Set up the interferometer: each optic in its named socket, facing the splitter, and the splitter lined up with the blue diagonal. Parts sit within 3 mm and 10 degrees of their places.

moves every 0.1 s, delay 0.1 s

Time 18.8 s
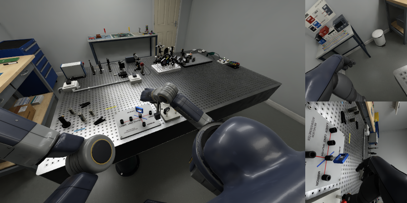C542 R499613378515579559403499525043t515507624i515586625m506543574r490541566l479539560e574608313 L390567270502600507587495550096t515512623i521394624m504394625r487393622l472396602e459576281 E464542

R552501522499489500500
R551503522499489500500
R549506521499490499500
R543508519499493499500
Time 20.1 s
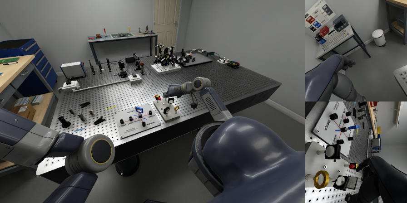C542 R532618394503580560400500505042t515507624i515586625m506543574r490541566l479539560e587604301 L390567270502600507587495550096t515512623i521394624m504394625r487393622l472396602e459575281 E464542

R499520506t500504500i500495500
R500523507499500499500t500503500i500495500
R500519505t500503500i500495500
R500511502t500504500i500495500
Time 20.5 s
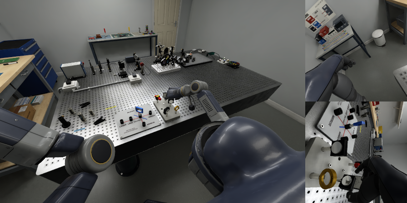C542 R532626397504581559400501505033t515513624i515579625m506543574r490541566l479539560e585607302 L390567270502600507587495550096t515512623i521394624m504394625r487393622l472396602e459575281 E464542

R500504500t500504500i500495500
Rt500504500i500495500
Rt500504500i500495500
Rt500504500i500495500
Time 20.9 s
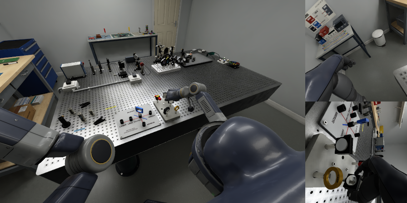C542 R532629398504581559400501505026t515517624i516573625m506543574r490541566l479539560e584608302 L390567270502600507587495550096t515512623i521394624m504394625r487393622l472396602e459575281 E464542

Rt500501500i499500500
Rt500505499i500495499
Rt501512498i501489497m500500497r500500497l500500498
Rt501517497i502483496l501500497
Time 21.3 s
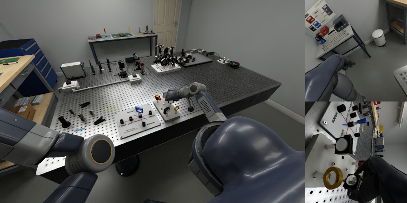C542 R532629398504581559400501505023t515519624i515571625m506543574r490541566l479539560e584608302 L390567270502600507587495550096t515512623i521394624m504394625r487393622l472396602e459575281 E464542

Rm500500497
Rt501517497i502483496m500500497r500500497l501501497
Rm500500497
Rt501517496m500500497r500500497l500500498
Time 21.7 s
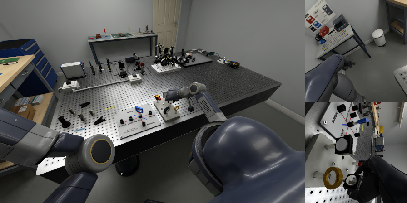C542 R532629398504581559400501505021t515520624i515570625m507544569r490541561l479540555e584608302 L390567270502600507587495550096t515512623i521394624m504394625r487393622l472396602e459575281 E464542

Rm500500497r500500497l500500498
hold
Rm500500497r500501497l500501498
R499498499
hold
Rm500501498r499501499l500501499
